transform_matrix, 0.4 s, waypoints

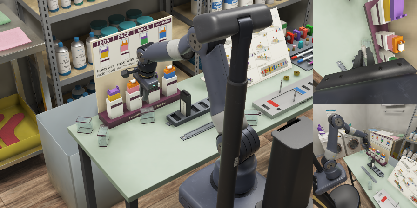R 552 47 154, 21 0 -98, 98 -1 21, 12. Base. Camera -764 875 1245, 67 -45 -59, -57 -82 -2
matrix: 0.009 0.978 0.206 0.552 1.000 -0.008 -0.005 0.047 -0.003 0.206 -0.979 0.154; gripper: 0.012
base: 0.000 0.000 0.000

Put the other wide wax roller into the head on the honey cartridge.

matrix: 0.010 0.956 0.292 0.622 1.000 -0.010 -0.002 0.104 0.001 0.292 -0.956 0.198; gripper: 0.002
